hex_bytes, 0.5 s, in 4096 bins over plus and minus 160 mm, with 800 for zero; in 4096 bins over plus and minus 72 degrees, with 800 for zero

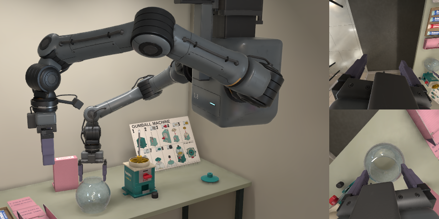R -314 720 1698, 1 99 -14, -100 0 -7, 94. L -312 371 1039, 0 100 0, -31 0 95, 94. Base. Camera 864, 0 23 97, 100 -1 0

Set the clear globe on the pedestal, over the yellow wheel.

80080180F8087F580124A800800800800800800000800800800
